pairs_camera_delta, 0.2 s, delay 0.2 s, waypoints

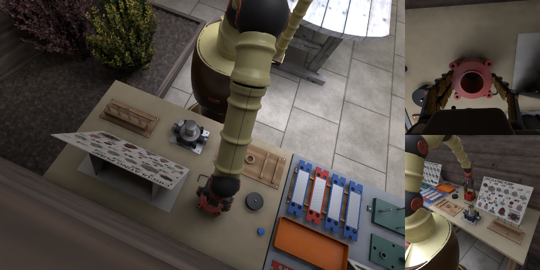R 38 248 883, -8 42 90, -91 -40 10, 92. Base. Camera 1756, 8 -42 -91

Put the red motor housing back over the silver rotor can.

position x=+1 y=-28 z=-39 rotation rx=-0.2 ry=+0.0 rz=+0.0 grip=-8 | base forward=+1 left=+0 turn_left=+0.0
